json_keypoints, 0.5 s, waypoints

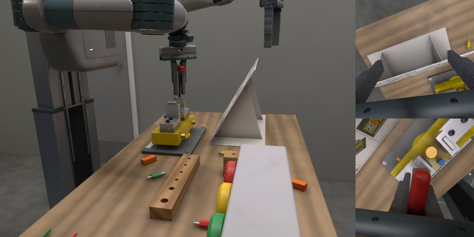R 403 87 175, 0 -1 -100, -69 -72 0, 17. L 706 219 339, 0 0 -100, 0 -100 0, 128. Base. Camera 915 -899 387, -45 85 -27, 89 46 -4
{"right": {"points": [402.2, 87.9, 295.2, 415.4, 100.1, 175.1, 389.7, 73.3, 175.3]}, "left": {"points": [706.6, 219.3, 458.9, 706.4, 145.3, 338.9, 706.3, 293.3, 338.8]}, "base": [0.0, 0.0, 0.000]}

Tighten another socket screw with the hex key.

{"right": {"points": [401.9, 87.4, 295.2, 410.8, 82.1, 175.2, 393.4, 92.0, 175.2]}, "left": {"points": [706.6, 219.2, 458.5, 706.4, 145.4, 338.4, 706.3, 293.4, 338.6]}, "base": [0.1, 0.0, 0.000]}
